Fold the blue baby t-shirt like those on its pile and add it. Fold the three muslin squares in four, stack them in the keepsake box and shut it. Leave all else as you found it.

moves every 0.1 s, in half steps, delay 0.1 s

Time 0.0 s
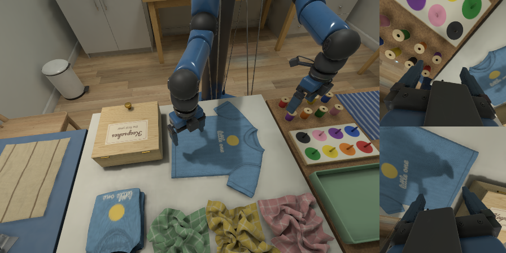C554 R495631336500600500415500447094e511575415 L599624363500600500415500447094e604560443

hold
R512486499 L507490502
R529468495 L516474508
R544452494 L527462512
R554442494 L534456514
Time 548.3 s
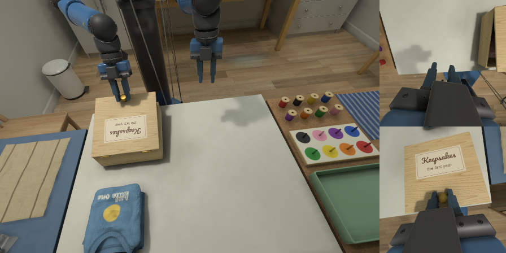C554 R436615367505590456401500488025e379559450 L512600372503598479401506513030e493560460

R497538512490500500500
R499530508489500499500
R499524506489500499500
R499518506492500499500
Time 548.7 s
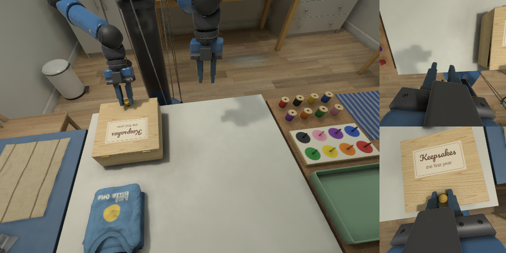C554 R436623369506586449401500488025e375559453 L512600372503598479401506513030e493560460

R500514503493500498500
R500512503494500499500
R500508503494500499500
hold
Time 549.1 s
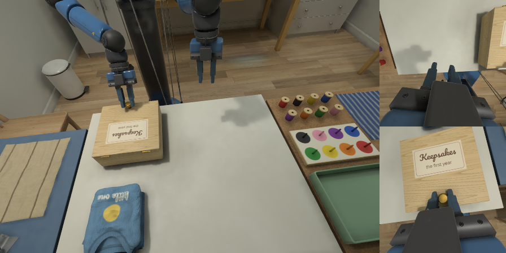C554 R436626370507582444401500488025e373558453 L512600372503598479401506513030e493560460

hold
hold
R500500500
R500504500501500502521
hold
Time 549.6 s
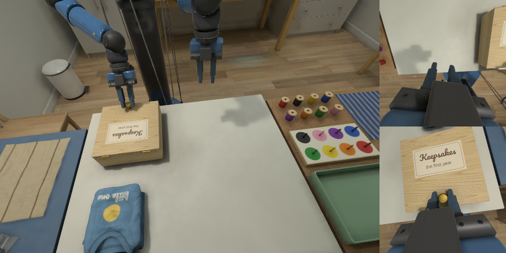C554 R436627370507582443401500488025e373558453 L512600372503598479401506513030e493560460

hold
R500504500500500500500
hold
hold
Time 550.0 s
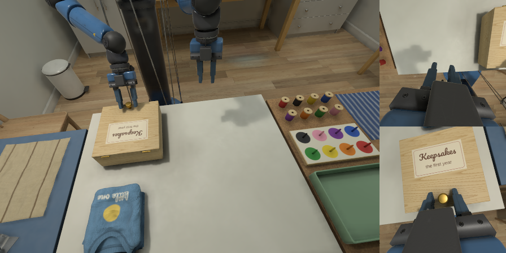C554 R436627370507582443401500488046e373558453 L512600372503598479401506513030e493560460

R500496503500500500507 L498500501500500500511
R497486510
R496474518500500500507 L500500500500500500522
R497462522
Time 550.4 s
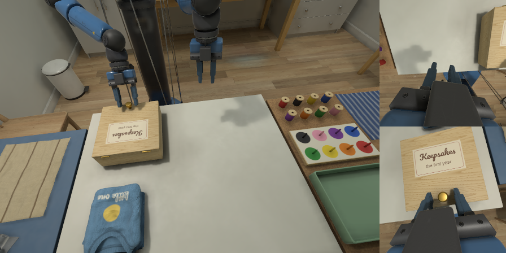C554 R435625371507582443401500488060e372558454 L512600372503598479401506513038e493560460

R496452521502500499508 L500498500500500500517
R493448510506500501500
R487446500512500503509 L500500500500500500510
R477444490514500502500
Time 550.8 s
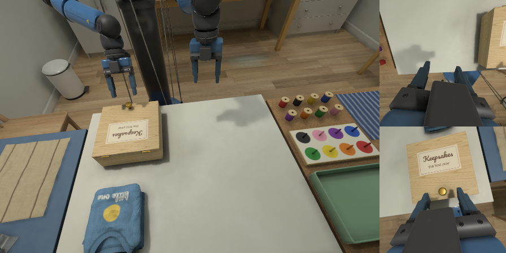C554 R434615375507584445401500488075e368557456 L512600372503598479401506513069e493560460

R469442486514500502508 L500500500500500500511
R465442487515500503500
R463444488514500502509 L500498500500500500511
R469454489514500502500
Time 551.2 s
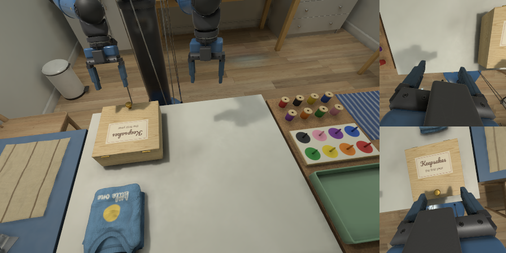C554 R427602372506589455401500488092e372557459 L512600372503598479401506513090e493560460

R476464491514500502500
R488480494
R496494498503502500500
hold
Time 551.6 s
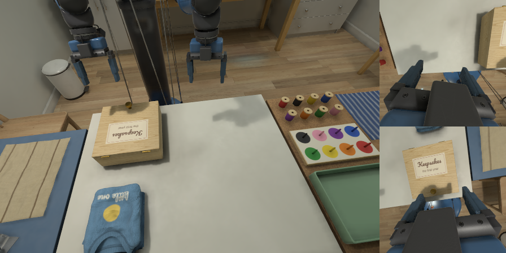C554 R423596370505593463401500487094e376558458 L512600372503598479401506513094e493560460

hold
R500500500
hold
hold
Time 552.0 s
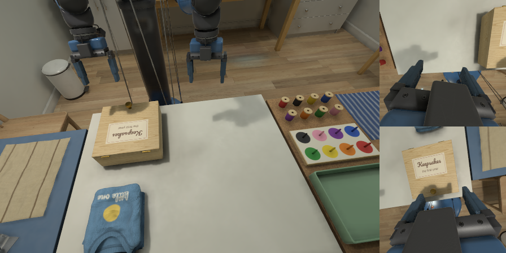C554 R423596370505593463401500488094e377558457 L512600372503598479401506513094e493560460

hold
hold
hold
hold
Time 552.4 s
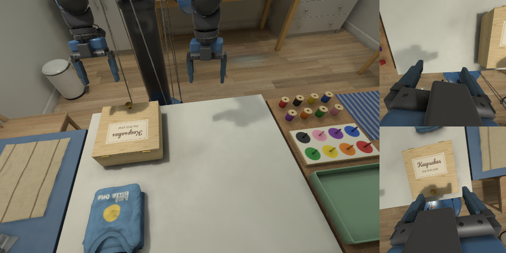C554 R423596370505593463401500488094e377558457 L512600372503598479401506513094e493560460

hold
hold
hold
hold
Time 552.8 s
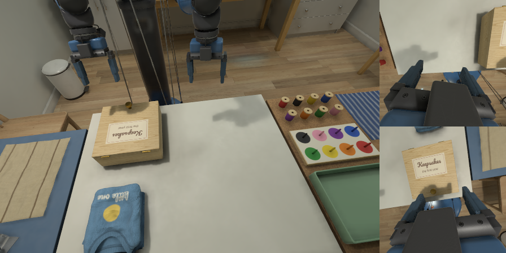C554 R423596370505593463401500488094e377558457 L512600372503598479401506513094e493560460

done
